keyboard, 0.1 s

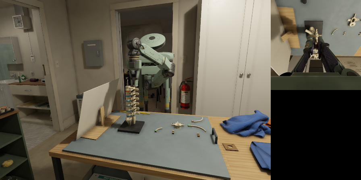R -16 200 963, -4 99 -12, 96 0 -27, 12. Base. Camera 1355, -1 24 97, 100 4 0

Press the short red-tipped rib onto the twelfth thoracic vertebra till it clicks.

> f3 x12
